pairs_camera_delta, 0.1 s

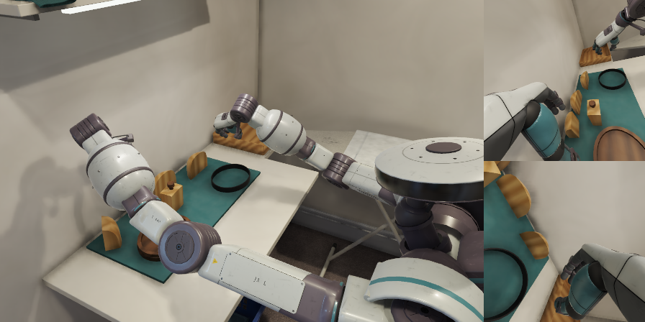R -42 -113 1575, 27 40 88, -89 -24 38, 40, tips 22 28 153, 30 88 155, 6 88 155. L -374 39 1234, 14 83 55, 9 54 -84, 94, tips 22 -1 153, 30 -115 154, 6 -115 154. Base. Camera 936, -1 -86 -52

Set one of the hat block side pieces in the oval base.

R: position x=+0 y=+0 z=+0 grip=+1 thumb thumb_x=+0 thumb_y=+0 thumb_z=+0 index index_x=+0 index_y=+0 index_z=+0 middle middle_x=+0 middle_y=+0 middle_z=+0 | L: position x=-6 y=+7 z=+34 rotation rx=-0.7 ry=+0.0 rz=+9.6 grip=-1 thumb thumb_x=+0 thumb_y=+0 thumb_z=+0 index index_x=+0 index_y=+0 index_z=+0 middle middle_x=+0 middle_y=-1 middle_z=+0 | base forward=+0 left=+0 turn_left=+0.0
